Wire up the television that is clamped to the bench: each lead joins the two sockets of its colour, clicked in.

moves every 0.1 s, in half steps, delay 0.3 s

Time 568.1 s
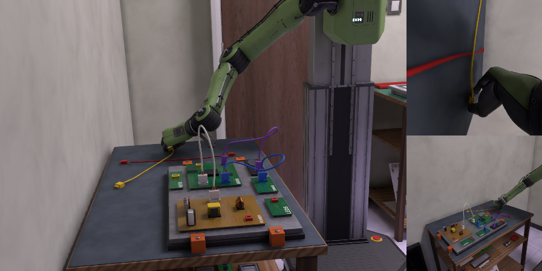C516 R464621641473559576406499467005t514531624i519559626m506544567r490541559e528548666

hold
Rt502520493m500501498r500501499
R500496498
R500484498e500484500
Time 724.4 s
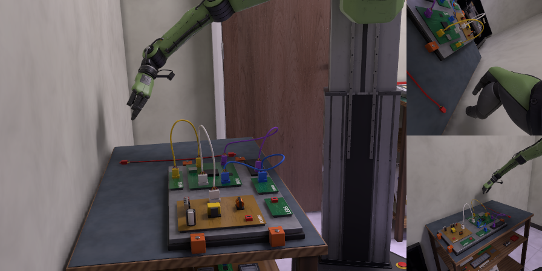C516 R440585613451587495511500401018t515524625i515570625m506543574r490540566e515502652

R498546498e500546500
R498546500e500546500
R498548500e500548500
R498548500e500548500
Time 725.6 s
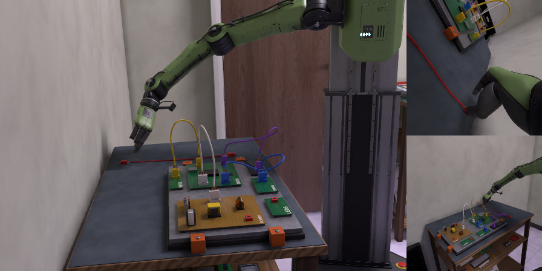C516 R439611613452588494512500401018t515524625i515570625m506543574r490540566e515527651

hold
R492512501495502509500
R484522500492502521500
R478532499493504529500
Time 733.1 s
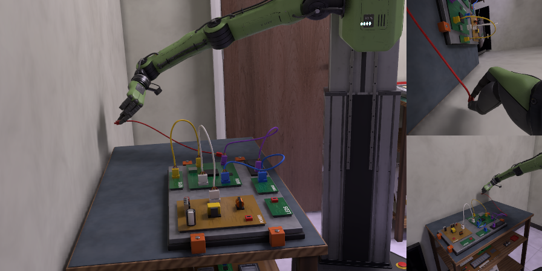C516 R428581614436572474538500407001t515536624i517558626m506545563r490543555e513518647

R494410467517490494500
R496430469511494495500
R496452479
R499476492502498498500
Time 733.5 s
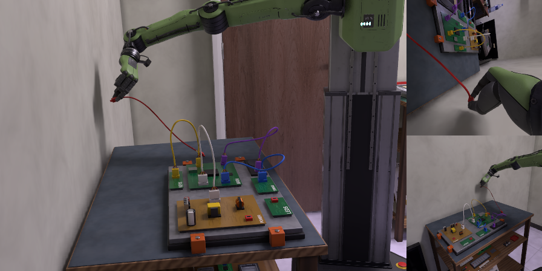C516 R427564611442578477547508412001t515536624i517558626m506545563r490543555e510508642

hold
R500500500500500500500
hold
Rt503515495i501485494
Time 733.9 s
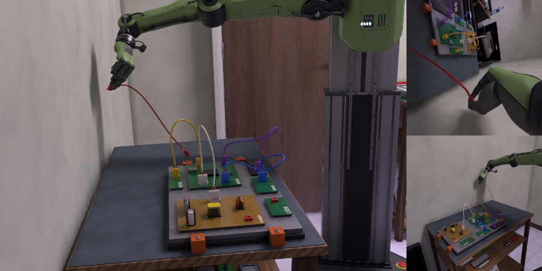C516 R426555607444580479549511414001t515536624i517558626m506545563r490543555e509502636

hold
hold
hold
hold
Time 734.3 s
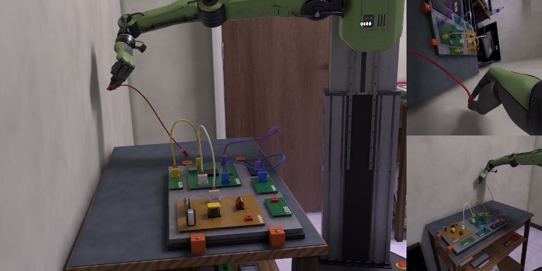C516 R426555607444580478549511413001t516536624i516558626m506545563r490543555e509502636

B503500502
B512500509
B526500520
B541502535
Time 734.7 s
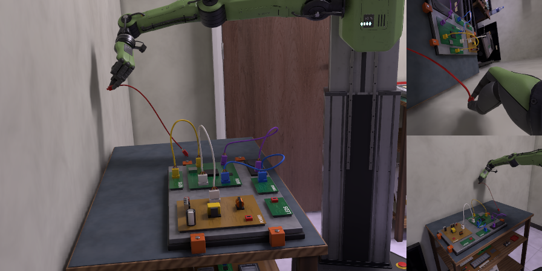C516 R426555607444580478549511413001t516536624i516558625m506545563r490543555e509502636

R500502484 B553503548
B560504552
B563504551
B561504549
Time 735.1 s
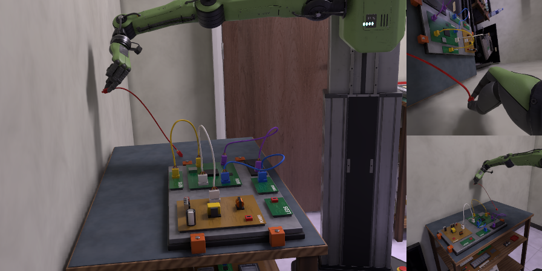C516 R425555587445580475553510416001t516536624i516558625m506545563r490543555e507502623

B556504544
B547504537
B534503526
R501496506 B519502512
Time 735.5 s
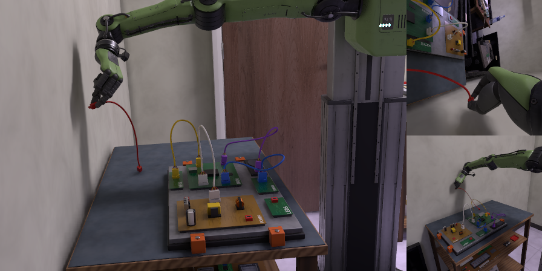C516 R431556526449580468565511425001t516536624i516558625m506545563r490543555e506502571

R498496514
R498496516
hold
hold
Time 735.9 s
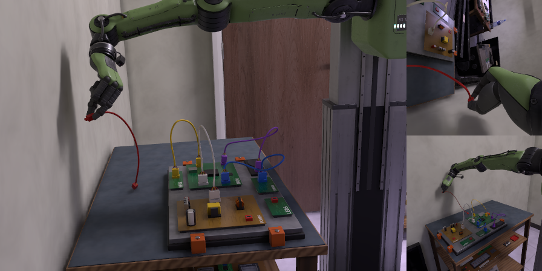C516 R435556504451580466569512428001t516536624i516558625m506545563r490543555e508502555

hold
hold
hold
hold
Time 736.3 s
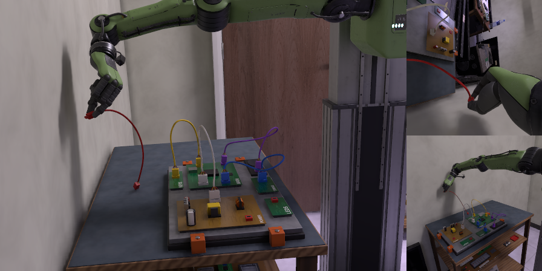C516 R434555507451580465568511428001t516536624i516558625m506545563r490543555e507502556

B500500500
hold
hold
R502500484494500501500
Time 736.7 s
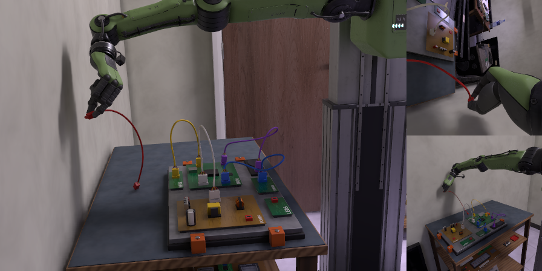C516 R434555507451580465568511428001t516536624i516558625m506545563r490543555e507502556

R504502464484502502500t501514495
R505508436473504505500
R508512414465506510500
R509516402460508514500
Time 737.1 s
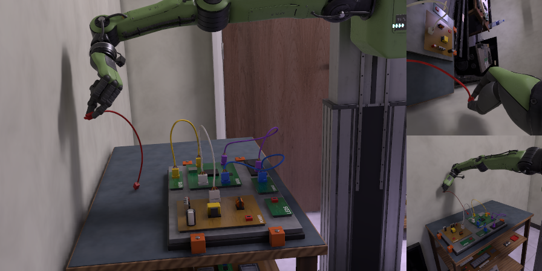C516 R434555505450578463568509427001t516536624i516558625m506545563r490543555e507502556

R509520402460512517500
R509524408463518520500
R510528415465522520500
R511532421470526519500
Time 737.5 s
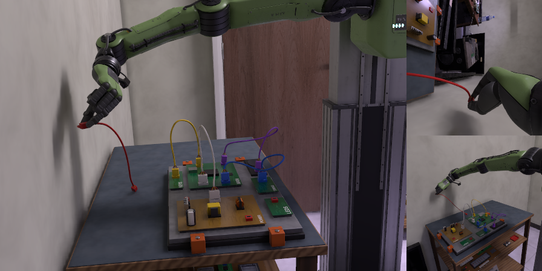C516 R435558485441561447563494423001t515536624i516558625m506545563r490543555e508508559

R511534425476532515500
R512536427482536512500
R516540429487540507500
R520544430494540501500
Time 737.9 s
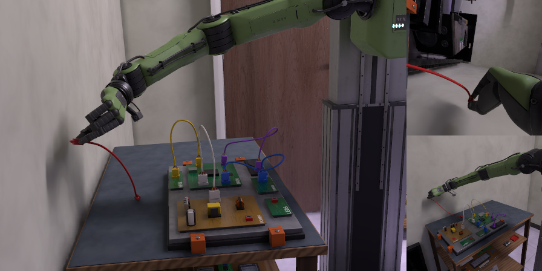C516 R436564468425541449549484414001t515535624i516558625m506545563r490543555e511522559

R524546430501540494500
R534546431508540487500
R544542437512536479500
R555538444515532474500
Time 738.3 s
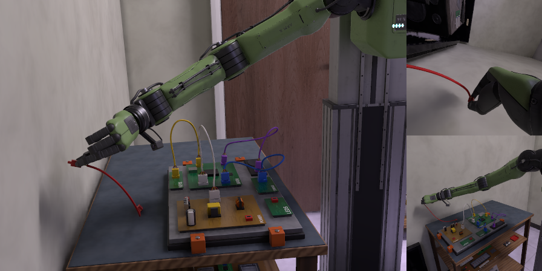C516 R440572455412538470524480405001t515535624i516558625m506545563r490543555e519538548

R564534453518530470500
R577532463518528466500
R584528473514526463500
R590526488510528463500
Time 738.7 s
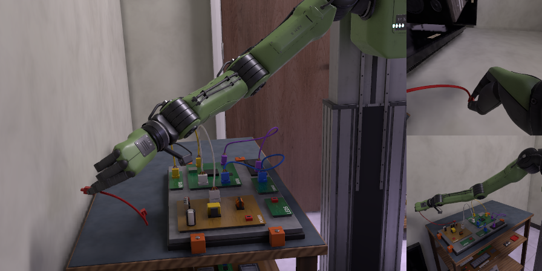C516 R448580445415552493500487401001t515535624i516558625m506545563r490543555e527543534

R593524499506530462500
R593522511502534464500
R592520521498538468500
R589518534493542471500
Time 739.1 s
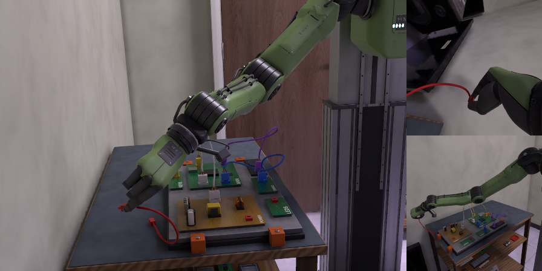C516 R466587441432572514479499402001t515535624i516558625m506545563r490543555e534545524

R584518542491544475500
R573514547486544478500
R565514548484542484500
R557514549481540488500
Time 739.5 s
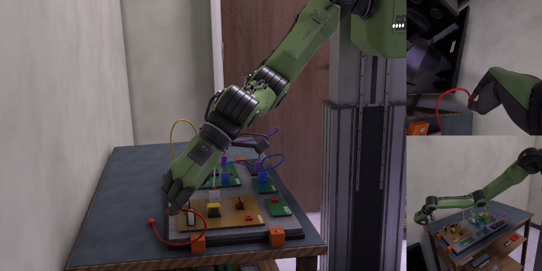C516 R488592447458587527450503413001t515535624i516558625m506545563r490543555e539552527

R551514550479540490500
R545512549477538491500
R541512547475536493500
R537512545473532493500
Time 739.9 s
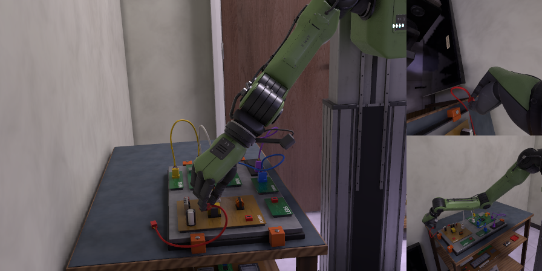C516 R501595457475594524428498431001t515535624i516558625m506545563r490543555e538558536

R533514542471532493500
R529516542471530493500
R528516539469528492500
R526516535469526490500
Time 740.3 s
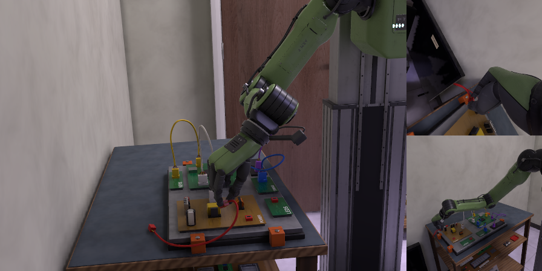C516 R509597466484598510413490451001t515536624i516558625m506545563r490543555e536560548

R524516533467526488500
R525518531467526486500
R523518529467526486500
R521516529466524484500
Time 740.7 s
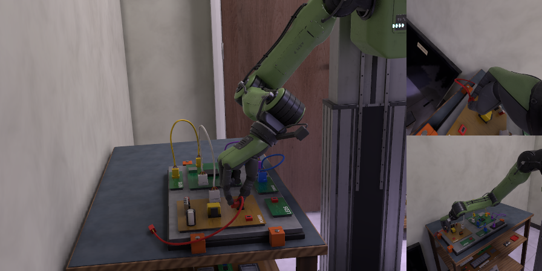C516 R514600473489599493406487469001t515536624i516558625m506545563r490543555e534560557

R519516526468524484500
R516514522476518485500
R513510514483512488500
hold
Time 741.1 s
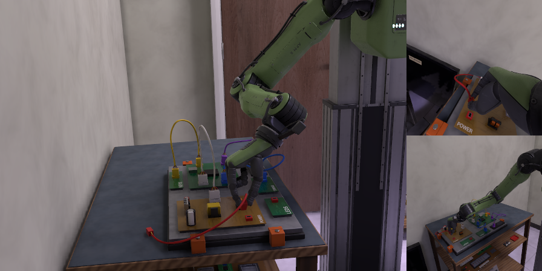C516 R520604478496595468401493491001t515536624i516558625m506545563r490543555e532558569

R502500500498502498500
R500500500
hold
hold
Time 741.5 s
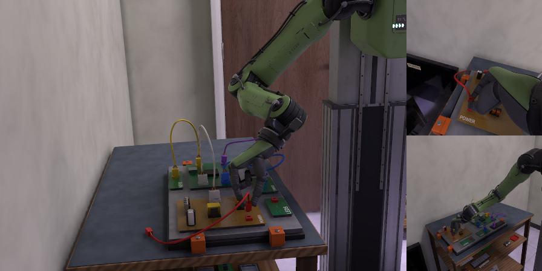C516 R521605480499592461400497497001t515536624i516558625m506545563r490543555e531557572

hold
hold
hold
hold
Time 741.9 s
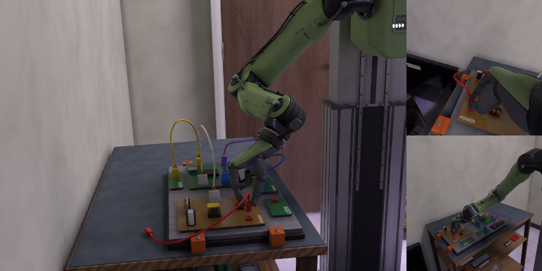C516 R521605480499592461400497497001t515536624i516558625m506545563r490543555e531558572

hold
hold
hold
hold
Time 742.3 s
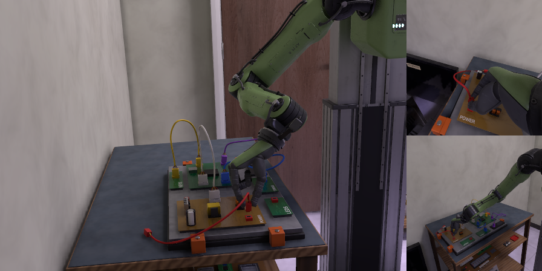C516 R521605480499592461400497497001t515536624i516558625m506545563r490543555e531558572

hold
hold
hold
hold
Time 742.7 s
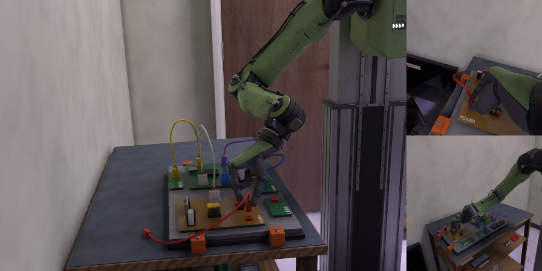C516 R521605480499592461400497497001t515536624i516558625m506545563r490543555e531558572

hold
R500504498
R502508496498500498500
R502508496
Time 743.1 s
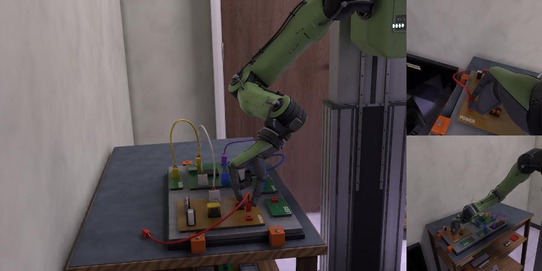C516 R521605480499592461400497497001t515536624i516558625m506545563r490543555e531558572

R502508498500500498500
hold
hold
hold
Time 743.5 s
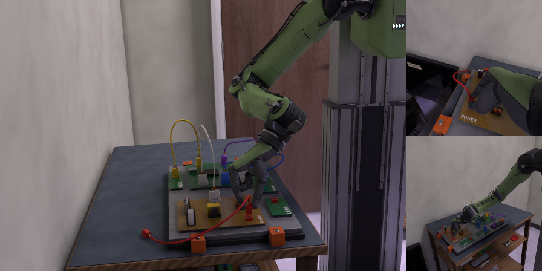C516 R521607479500592461400499497001t515536624i516558625m506545563r490543555e532559572

R500500500t502518494i503482493
R498504500i503481493
Rt502519493i503481492
R500504500
R502504500
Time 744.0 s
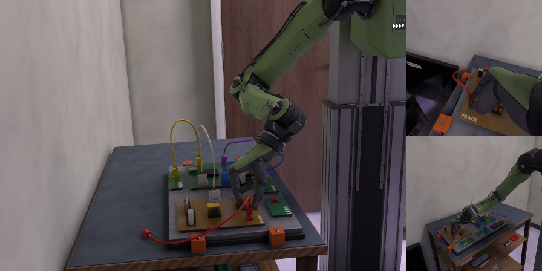C516 R522607479500592461400499497001t515536624i516558625m506545563r490543555e532559572

R500504500500498500500
R500504502
R500504504502498500500
R499504506502498500500
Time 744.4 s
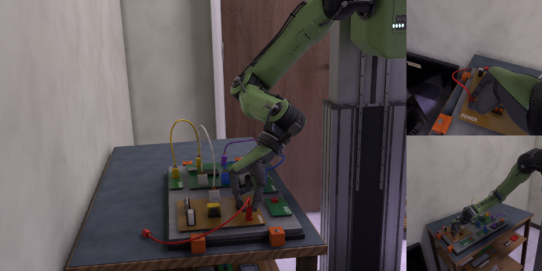C516 R521608479500592461400499497001t515536624i516558625m506545563r490543555e533559572

R499504506504496502500
R499504506
R499504506
R499504506502500500500
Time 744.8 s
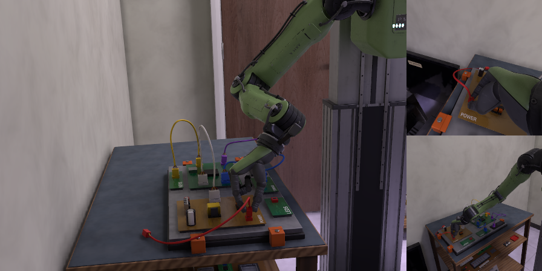C516 R521608480501592461400499496001t516536624i516558625m506545563r490543555e532559573

hold
hold
hold
Rt502527489i506473487r500500501
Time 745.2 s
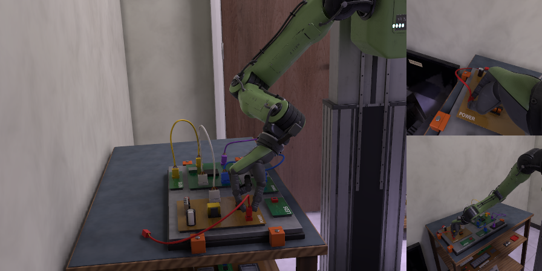C516 R521608481500593462400498494001t516536624i516558625m506545563r490543555e532558573

R498506504500498500500t502531486i506470484
R498508504500496500500i506469484
R497508506502496500500
R498510504t502531485r500500499
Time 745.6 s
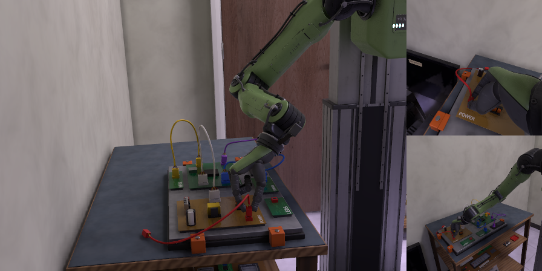C516 R521608480501593462400498493000t516536624i516557625m506545563r490543556e532558573

R498510504502498500500
R498510504
hold
hold
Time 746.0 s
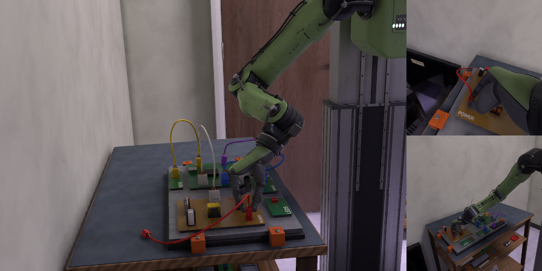C516 R521609481501593462400498491000t516537624i517558625m506545563r490543556e531557574

hold
hold
Rt503534483i507464479
R496510504t503535482i507463478
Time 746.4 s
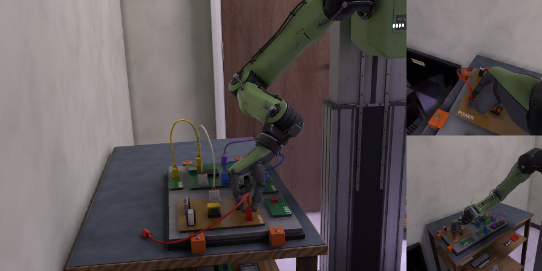C516 R521609481501593462400498491000t516537624i517558625m506545563r490543555e531557574

R496512504502502498500t503536481
R498514504502504498500
R498514504
R498514504
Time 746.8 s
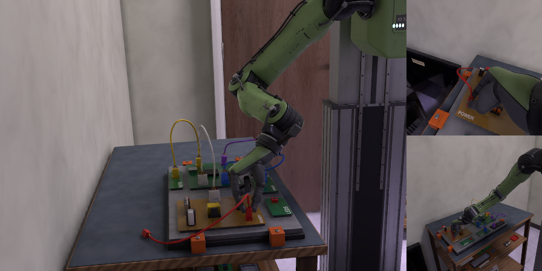C516 R521609481501593462400498491000t516537624i516558625m506545563r490543555e531557574

hold
R496514504
hold
hold
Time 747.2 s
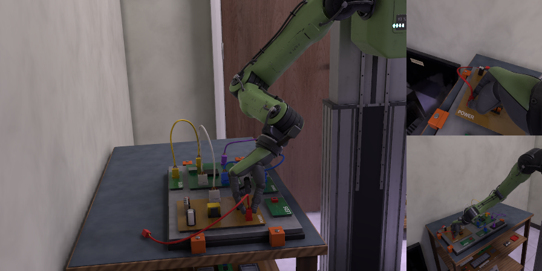C516 R521610481502593462400498492000t516537624i516558625m506545563r490543555e532558574

hold
hold
hold
R496512502t502533484i506466481
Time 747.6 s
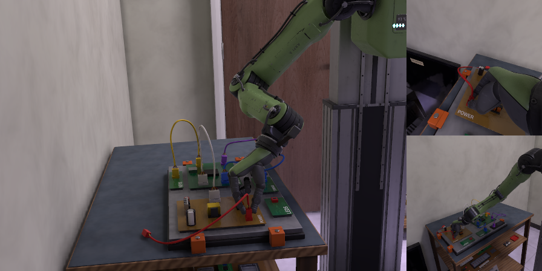C516 R521610481502593462400498492000t516537624i516558625m506545563r490543555e532558574

R496510500t501516495i503483494
Rt500499500i500501500
R496508498t500499500i499502500
R496506498500500500500t500498500i499503500
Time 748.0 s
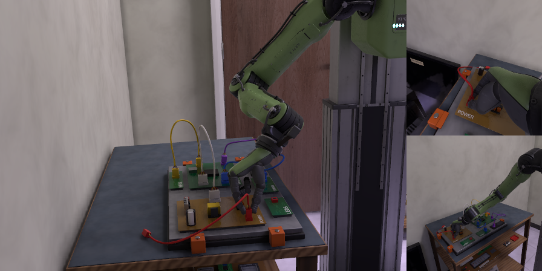C516 R521610481501593462400498492000t516536624i517558626m506545563r490543555e532558574

Rt500498500i499504500
R500498500t500492499i499509500m500499503r500499503
R500494500t499489499i499508500m500500504r500497506
R500490500498500502500t499492500i499506500m500497505r500498508
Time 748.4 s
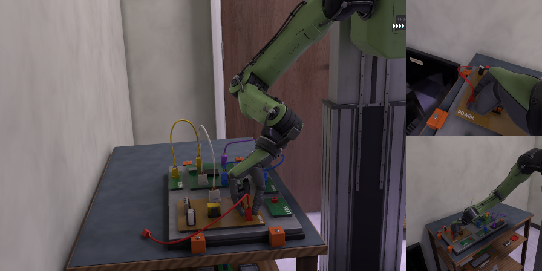C516 R521611481502593463400499492006t516532625i516561626m506545563r490543555e532558574

R500484504496500502500t499497500m500499506
R501474510494500501500m500500505r500500504
R500466514492500503500t500501500m500501504
R498460516490500503500r500500502
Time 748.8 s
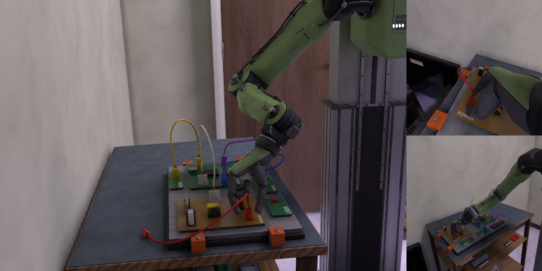C516 R521609481501592462400498492018t515523624i515569626m506543568r490540562e531557574

R498460518488500503500m500500502
R500468514488500501500
R501476510492500499500
R502488504496500500500
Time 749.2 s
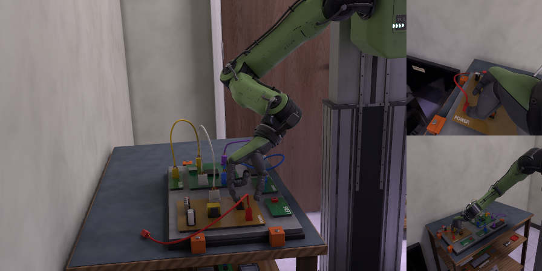C516 R520601484499589455400495492018t515523624i515570626m506543573r490540566e523547578

hold
R500500500
hold
R498500502502500502500t500498500i500502500
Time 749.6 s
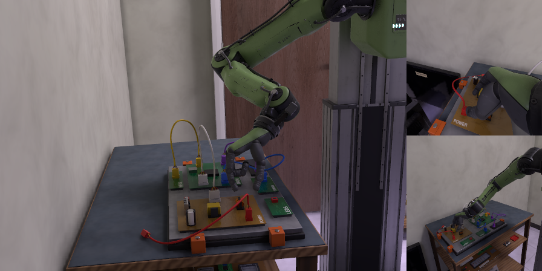C516 R520598485499587451400495493018t515523624i515570626m506543574r490540566e519541578

R482498502507502509500
R460494501514504516500
R425492503525506529500
R396488508536506536500
R382486514544510537500
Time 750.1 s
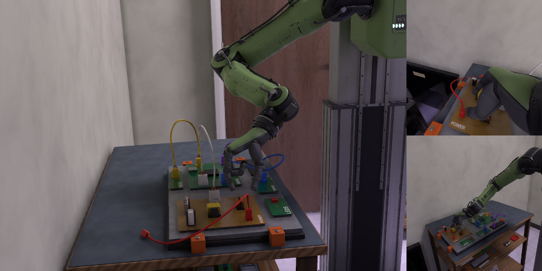C516 R516598486493589456401489494021t515522624i515572626m506543574r490540566e519541577

R379486520548512534500
R380486524551514526500
R380484530552514520500
R383484537553516514500
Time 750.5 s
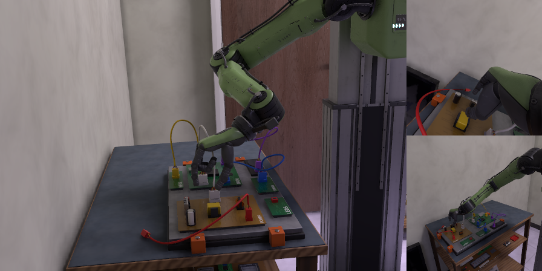C516 R493596490469594484406468493021t515522624i515572626m506543574r490540566e518541571

R384480547554518506500
R385478553555522498500
R390474562553522490500
R395472570550522482500
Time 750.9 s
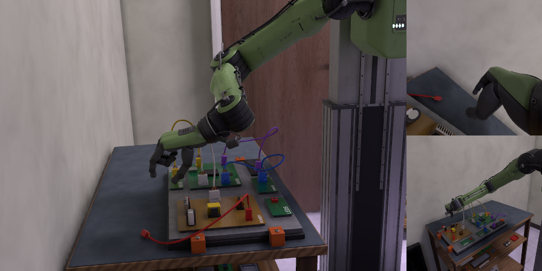C516 R468593499461589524408462490021t515522624i515572626m506543574r490540566e519542562

R404466580547522473500
R432472565533516476500
R470484533
hold
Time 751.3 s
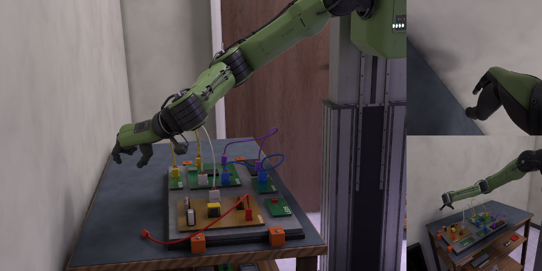C516 R449588512475579556403475493021t515522624i515572626m506543574r490540566e519540553

hold
hold
hold
B500500501
